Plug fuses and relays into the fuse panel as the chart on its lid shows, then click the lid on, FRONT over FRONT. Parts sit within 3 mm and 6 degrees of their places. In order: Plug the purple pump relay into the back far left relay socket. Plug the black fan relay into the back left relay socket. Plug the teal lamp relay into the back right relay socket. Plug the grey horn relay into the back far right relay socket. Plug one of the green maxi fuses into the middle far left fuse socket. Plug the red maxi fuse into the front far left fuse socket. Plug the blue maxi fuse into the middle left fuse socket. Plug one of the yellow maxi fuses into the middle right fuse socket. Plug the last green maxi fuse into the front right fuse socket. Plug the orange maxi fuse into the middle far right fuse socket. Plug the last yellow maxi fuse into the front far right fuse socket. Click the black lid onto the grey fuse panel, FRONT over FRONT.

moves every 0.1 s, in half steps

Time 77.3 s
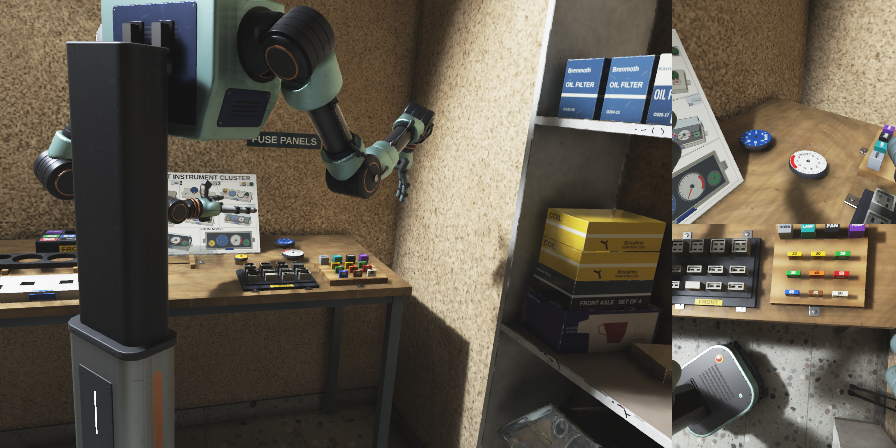C514 R533561598470590531589515543126t500425646i512574647m488574647e510538518 L424587638559507580580502440126t500575645i512426647m488426647e348552530

R500498497 L500498497
B502501496
B506502485
B513504469
B519506454
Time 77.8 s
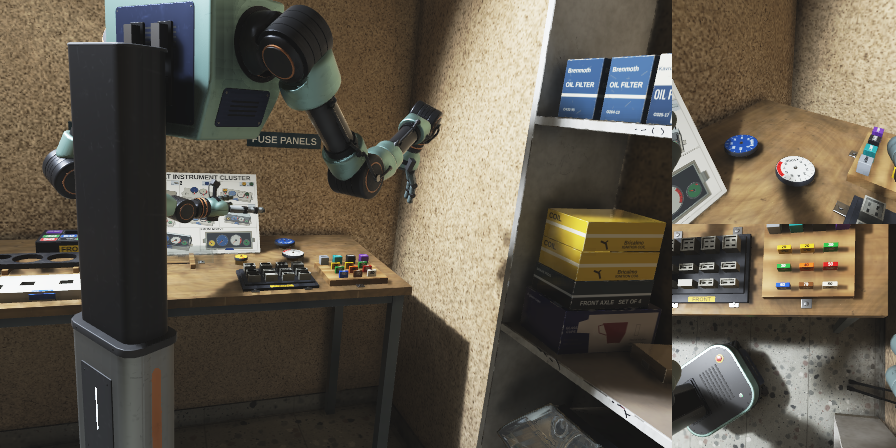C514 R540560594472590533591514538126t500425646i512574647m488574647e512538517 L434587640564507576576502435126t500575645i512426647m488426647e350552536

B525507442
B528508434
B531508428
B531509425
B530508427
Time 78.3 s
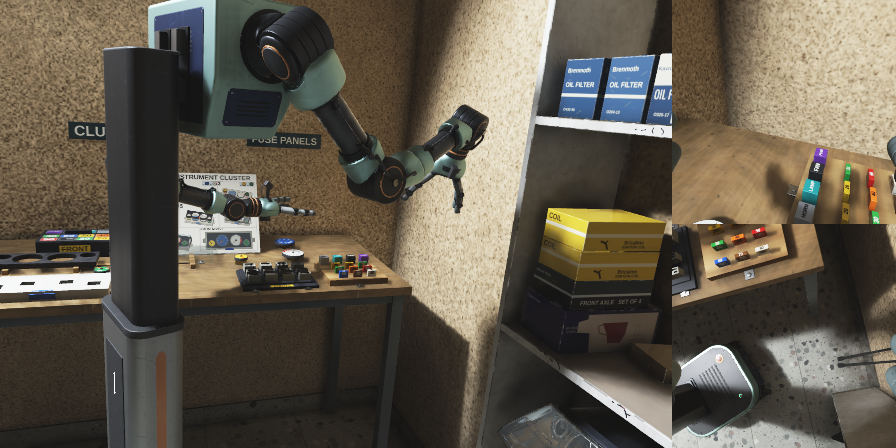C514 R569561577481590539598515514126t500425646i512574647m488574647e522538509 L478587648581507558558502418126t500575645i512426647m488426647e369552566

B527508434
B524507444
B518505456
B512503471
B506502486
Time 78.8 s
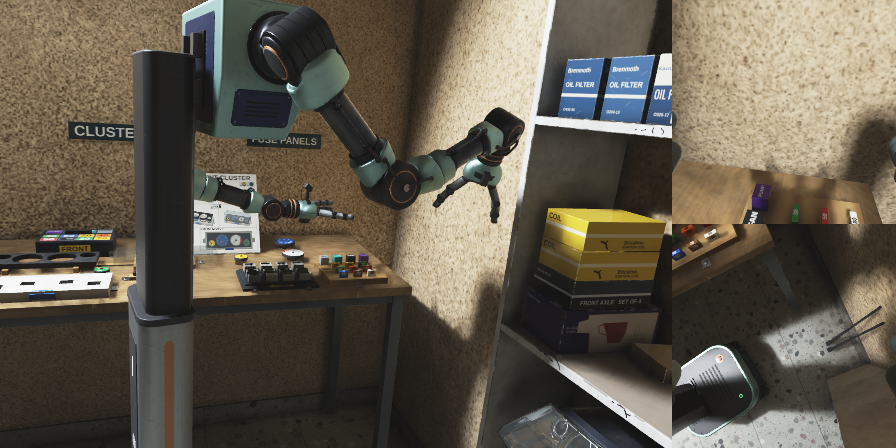C514 R585561561488590542599515497126t500425646i512574647m488574647e527539500 L507588646590507543543502410126t500575645i512426647m488426647e388552585

hold
hold
hold
hold
hold
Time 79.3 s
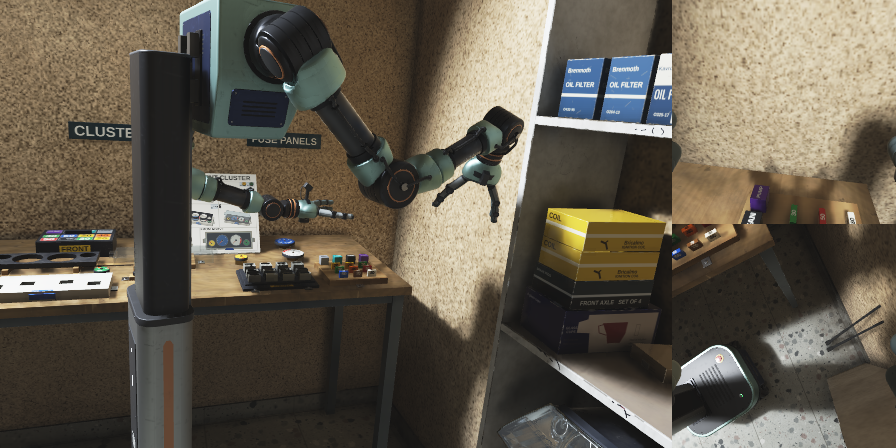C514 R585561561488590542599515497126t500425646i512574647m488574647e527538500 L506587646590507543543502410126t500575645i512426647m488426647e389552586

hold
hold
hold
hold
hold
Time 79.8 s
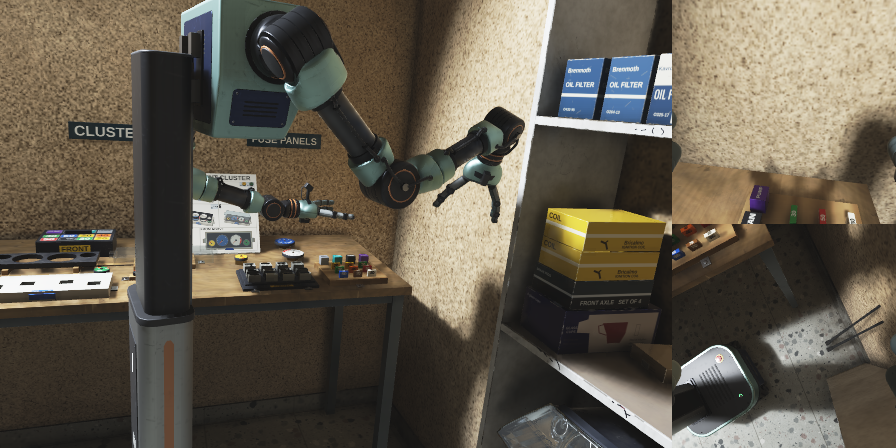C514 R585561561488590542599515497126t500425646i512574647m488574647e527538500 L506587646590507543543502410126t500575645i512426647m488426647e389552586

L506510502495500511500t500493500i500507500m500507500
L513524502490500522500t500488500i500512500m500512500
L517532500487502530500t500489500i500511500m500511500
L516534499485502531500t500491500i500511500m500511500
L510532497485502531500t500493500i500511500m500511500
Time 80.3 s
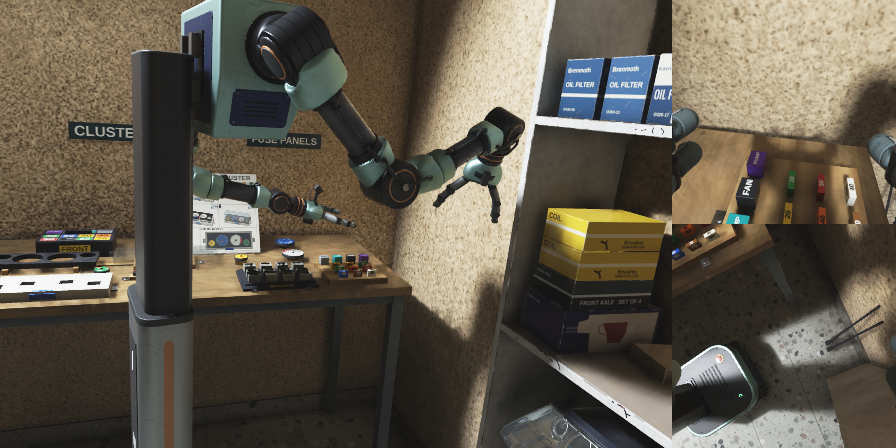C514 R585561561488590542599515497126t500425646i512574647m488574647e527538500 L510595646586531541542502409103t500561646i512441647m488441647e391553588

L503532495487502532500t500494500i500511500m500511500
L501528491487504532500t500494500i500511500m500511500
L498524489485504531500t500494500i500511500m500511500
L493524485485504531500t500493500i500511500m500511500
L491520484485504531500t500492500i500511500m500511500
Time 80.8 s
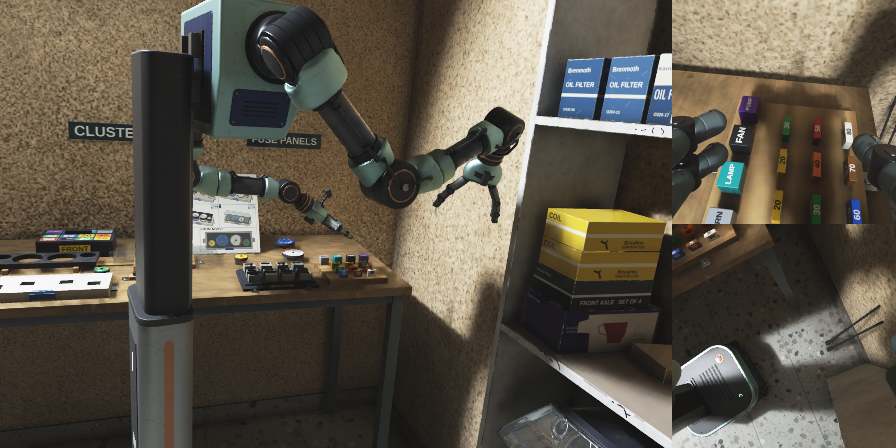C514 R585561561488590542599515497126t500425646i512574647m488574647e527538500 L510604644574559533539502408076t500551646i512458647m488458647e395554590

L485518482485504531500t500491500i500512500m500512500
L482514480487506532500t500491500i500512500m500512500
L479512478487506532500t500491500i500512500m500512500
L474508477485506531500t500491500i500506500m500506500
L474504477487506530500t500489500i500505500m500505500
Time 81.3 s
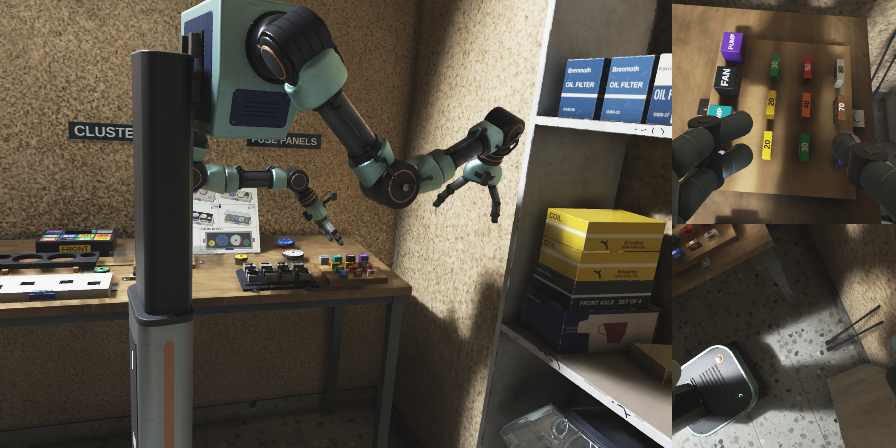C514 R585561561488590542599515497126t500425646i512574647m488574647e527538500 L504608639555581520534501406048t500538646i512473647m488473647e399555593

L475502480489506526500t500488500
L485500487493504517500t500495499i500506499m500506499
Lt500482494i500515495m500515495
Lt500494499i500503499m500503499
Lt500500501i500495501m500495501
